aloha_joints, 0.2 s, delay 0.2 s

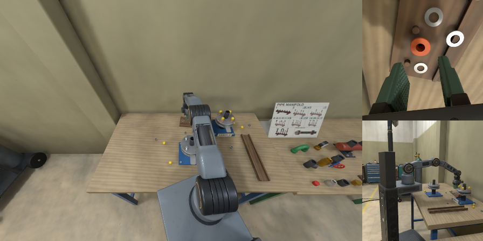R joints 15 72 47 0 61 75, 657 -161 890, -1 1 -100, -100 2 1, 39. Torso joints 583. Base. Head -21 48. Camera 14 138 1610, 63 -24 -74, -36 -93 0
[0.266, 1.259, 0.818, 0.007, 1.073, 1.318, 0.42, 0.583, 0.000, 0.000, 0.000, -0.365, 0.833]

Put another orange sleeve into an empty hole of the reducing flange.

[0.287, 1.336, 0.746, 0.007, 1.068, 1.296, 0.42, 0.584, 0.000, 0.000, 0.000, -0.365, 0.833]
